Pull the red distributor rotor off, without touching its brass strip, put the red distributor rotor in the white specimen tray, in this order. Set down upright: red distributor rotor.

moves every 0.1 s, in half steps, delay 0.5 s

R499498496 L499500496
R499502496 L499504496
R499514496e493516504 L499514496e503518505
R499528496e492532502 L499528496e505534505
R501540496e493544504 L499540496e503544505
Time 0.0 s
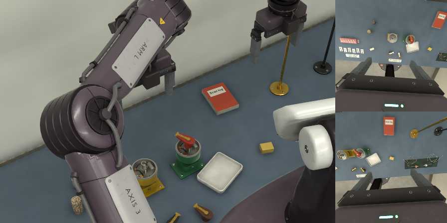C548 R561717491500600500585500552110e612641435 L485710443500600500585500552110e470641369

R500548498e496546507 L499550496e497548505
R499546496e495544505 L499546496e497546505
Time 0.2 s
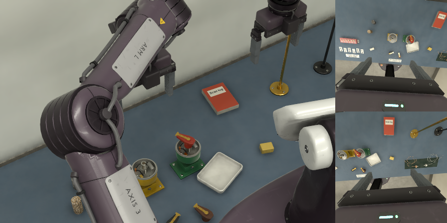C548 R561718491500600500585500552110e612641435 L485711443500600500585500552110e470641369

R499540496e493542504 L499540496e503542505
R501538496e493542504 L501540496e503542505
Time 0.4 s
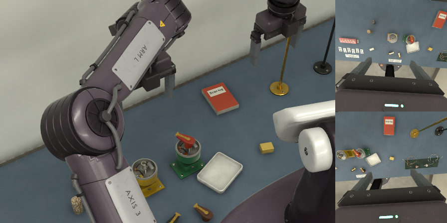C548 R561722491500600500585500552110e612645435 L485715443500600500585500552110e470644369

R501538496e493542504 L501540496e503544505
R500536498e492542502 L501536496e503544505
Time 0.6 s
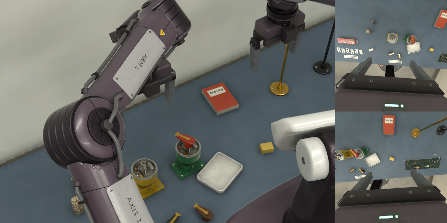C548 R561728491500600500585500552110e612650435 L485721443500600500585500552110e469649369

R500538498e493542504 L499540496e503544505
R499538496e492540502 L499540496e503542505
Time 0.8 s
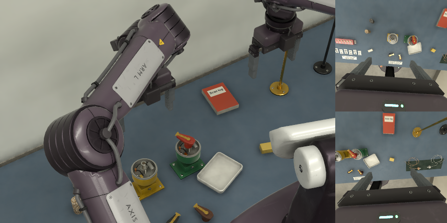C548 R561731491500600500585500552110e612654435 L485724443500600500585500552110e469654369

R499536496e492540502 L499538496e503542505
R499530496e492540502 L499532496e507540504
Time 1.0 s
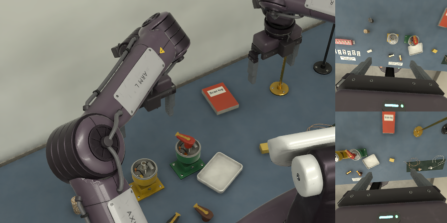C548 R561736491500600500585500552110e612659435 L485729443500600500585500552110e469658369

R499520496e490532500 L499520496e511532503
hold
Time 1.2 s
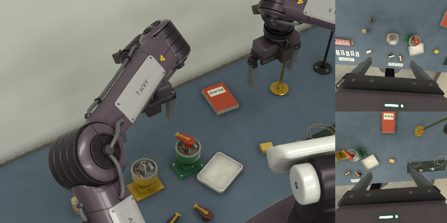C548 R561740491500600500585500552110e612663435 L485733443500600500585500552110e469663369

hold
hold
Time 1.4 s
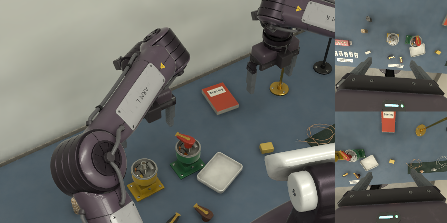C548 R561744491500600500585500552110e612667435 L485737443500600500585500552110e469667369

hold
hold
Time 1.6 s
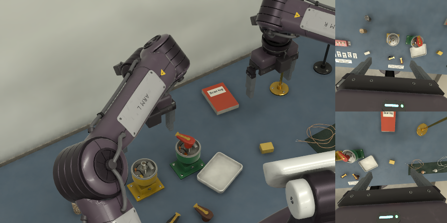C548 R561747491500600500585500552110e612671435 L485740443500600500585500552110e469670369

R487502489502496501500 L497500495
R470502478505492505492 L494500491e503498497
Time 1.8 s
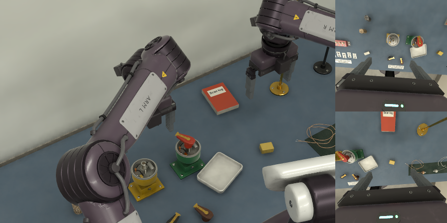C548 R561747491500600500585500552110e612671435 L485740443500600500585500552110e470670369

R446502466508486508500 L487500489e502494491
R427506454511480512478 L482500484e497492488
R416508448513478513500 L477500481e494490485
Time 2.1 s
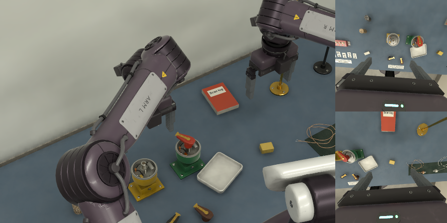C548 R561747491500600500585500552110e612671435 L485740443500600500585500552110e470671369

R411512447514476515472 L473500482e496488483
R407518448514474515500e491522523 L471500480e497486480
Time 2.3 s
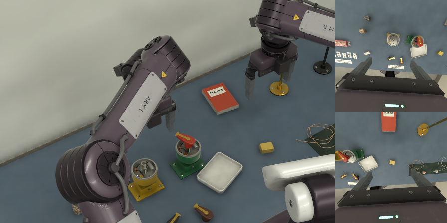C548 R559748490499600501584500554110e613671434 L484740443500600500585500552110e470670368

R408524450514474515486e482528529 L473498480e497488480
R411534456514476515500e477534534 L473498482e494492483
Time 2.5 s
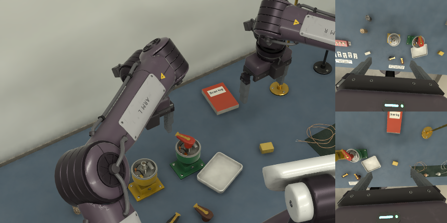C548 R552748486495600504581501559109e614672434 L483740442500600500585500552110e469669366

R417540462514476515492e471532532 L473500482e490498486
R432546475512480514500e471526525 L475500483
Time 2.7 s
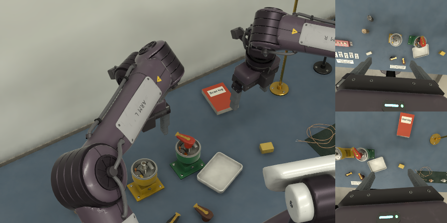C548 R543749480490599509575502566081e614672435 L480740440500600500585500552110e468667364

R450548487511484510500e474522521 L480498484
R470538497508488506500 L487498487
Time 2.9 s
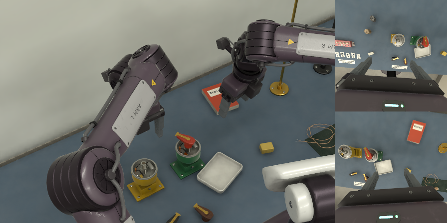C548 R532752475484598513568502573067e613675438 L477740438500600500585500552110e468666361

R484526502503492505500 L492500492
R494512501 L497500495
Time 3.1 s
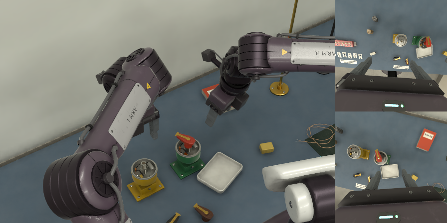C548 R521757470475595517559501580052e610679441 L473740436500600500585500552110e466665359

R500504500500498502500
hold
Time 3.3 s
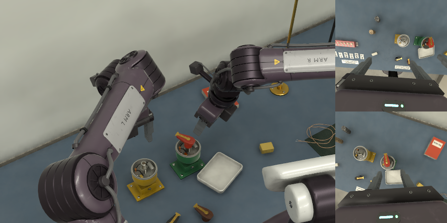C548 R516761469472594518555500583052e607681444 L471740435500600500585500552110e465665358

hold
hold
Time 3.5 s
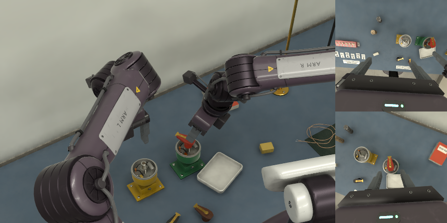C548 R513766469469593519551500586052e607682445 L470740434500600500585500552110e465665357

hold
R501498498 L501498496
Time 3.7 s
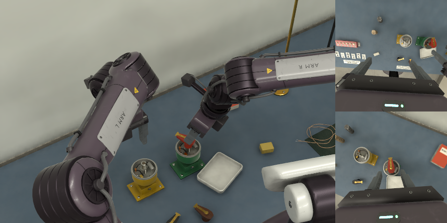C548 R512766469468593519551500586052e607683445 L470740434500600500585500552110e464665357

R501496496
L501498496
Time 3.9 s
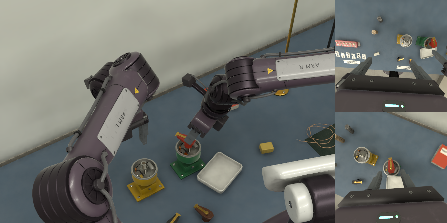C548 R513766469468593519551500586052e607683445 L470740434500600500585500552110e464665357

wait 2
R496508501502500500492
R492520502
R488530503
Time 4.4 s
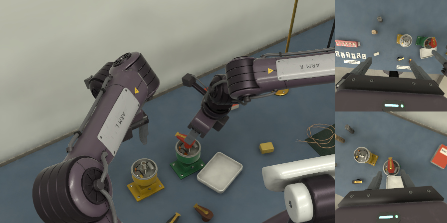C548 R513766469468593519551500586052e607682445 L470740434500600500585500552110e464665357

R485536506
R487536505
R489530505
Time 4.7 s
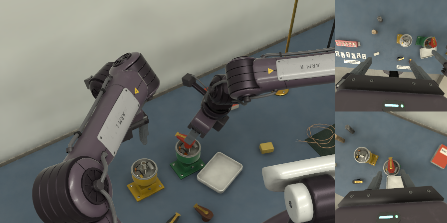C548 R512767469468593519551500586052e607683445 L470740434500600500585500552110e464665357

R493522504
R496514501
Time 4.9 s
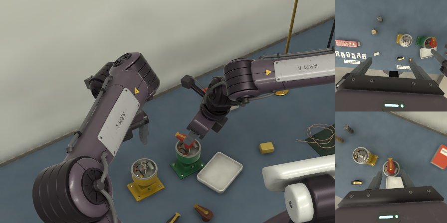C548 R512769470468593520551499586045e605684446 L470740434500600500585500552110e464665357

R498506499
hold
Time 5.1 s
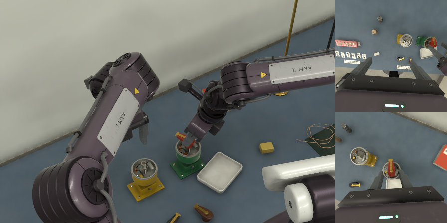C548 R509774471468593519551499586044e602685447 L470740434500600500585500552110e464665357

hold
R501498498500500500469
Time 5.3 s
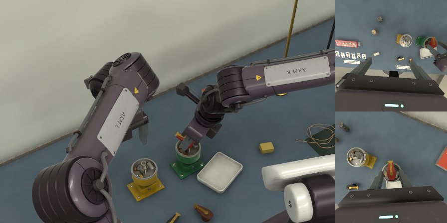C548 R509777471468593520551499586044e601686448 L470740434500600500585500552110e464665357

hold
hold
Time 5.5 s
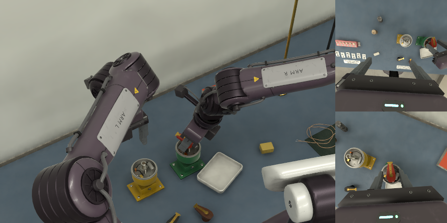C548 R508778472468593520551499586044e600687448 L470740434500600500585500552110e464665357

hold
hold
hold
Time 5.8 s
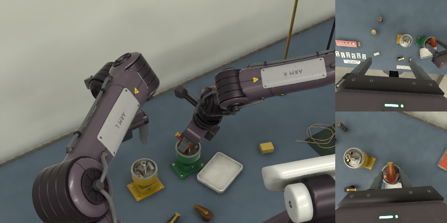C548 R508778472468593519551499586044e600687448 L470740434500600500585500552110e464665357

hold
hold
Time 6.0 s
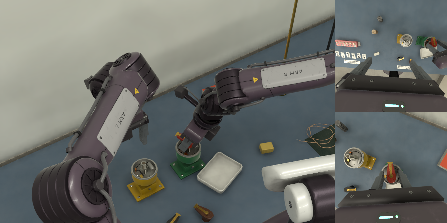C548 R508778472468593519551499586026e600687448 L470740434500600500585500552110e464665357

R500494498
R500490498
